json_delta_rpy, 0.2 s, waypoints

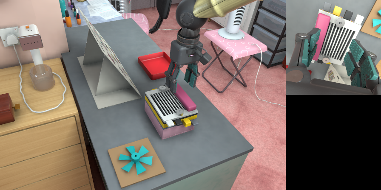R 688 -156 209, 0 1 -100, 34 94 1, 61. Base. Camera 331 394 705, 52 -55 -65, -71 -70 2

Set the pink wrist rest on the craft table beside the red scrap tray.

{"arm": {"position": {"x": -2.7, "y": -35.2, "z": -9.3}, "rotation": {"roll": -0.4, "pitch": -0.3, "yaw": -2.0}}, "base": {"forward": 0.1, "left": 0.0, "turn_left": 0.0}}
